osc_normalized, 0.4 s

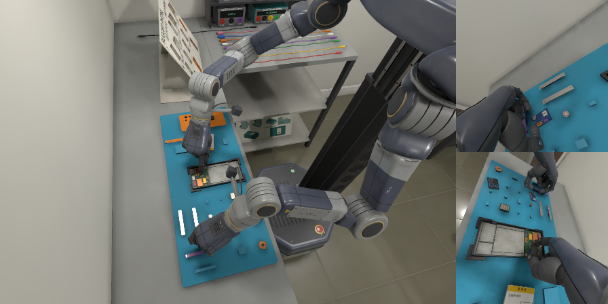R 484 -14 838, -10 -17 -98, 48 85 -20, 0, tips 33 78 94, 29 109 122, 5 40 64, -10 37 59, -22 38 55. L 517 256 827, 0 0 -100, -99 -14 0, 17, tips 17 -24 107, 17 -69 108, 6 -44 74, -10 -41 66, -21 -39 60. Base. Camera 553 447 1518, -18 -55 -82, -97 24 5

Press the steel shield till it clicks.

[-0.002, -0.006, -0.132, 0.000, 0.000, 0.000, 1.00, 0.000, 0.000, 0.000, 0.000, 0.006, 0.000, 0.000, 0.000, 0.000, 0.000, 0.000, 0.000, 0.000, 0.000, 0.000, -0.003, -0.001, 0.002, 0.000, 0.000, 0.000, 0.64, 0.000, 0.000, 0.000, 0.000, 0.000, 0.000, 0.000, 0.000, 0.000, 0.000, 0.000, 0.000, 0.000, 0.000, 0.000, 0.000, 0.000, 0.000]
